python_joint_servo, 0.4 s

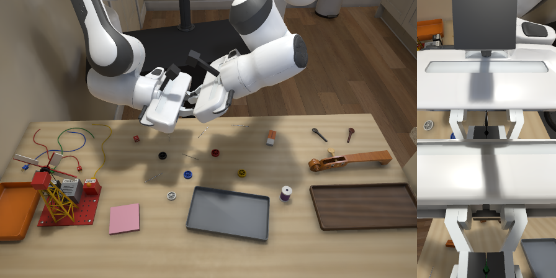R joints -12 26 23 115 107 55 34, 698 -121 207, 42 90 -14, 91 -42 -1, 25. L joints 3 62 47 56 16 68 -92, 697 -123 237, -35 -75 -57, -91 42 0, 1. Camera 1274 -221 738, -64 15 -75, 23 97 -1
right.servo_j([-0.203, 0.460, 0.407, 2.010, 1.876, 0.957, 0.601])
right.gripper.move(0.025)
left.servo_j([0.051, 1.087, 0.825, 0.980, 0.275, 1.191, -1.612])
left.gripper.move(0.001)

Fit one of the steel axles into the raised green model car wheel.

right.servo_j([-0.208, 0.451, 0.407, 2.014, 1.875, 0.963, 0.603])
right.gripper.move(0.000)
left.servo_j([0.051, 1.093, 0.820, 0.976, 0.270, 1.193, -1.612])
left.gripper.move(0.000)
